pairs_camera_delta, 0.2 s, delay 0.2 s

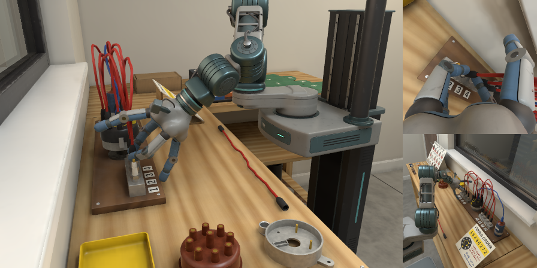R -154 44 792, -73 65 19, -18 -45 87, 12, tips 0 -13 155, 98 0 155, 0 18 158, -97 0 156. Base. Camera 1283, -2 -93 -36

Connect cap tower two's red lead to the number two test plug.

position x=+30 y=-7 z=+3 grip=-5 thumb thumb_x=+0 thumb_y=+2 thumb_z=-1 index index_x=+0 index_y=+0 index_z=+0 middle middle_x=+0 middle_y=-3 middle_z=-1 ring ring_x=+0 ring_y=+0 ring_z=+0 | base forward=+0 left=+0 turn_left=+0.0
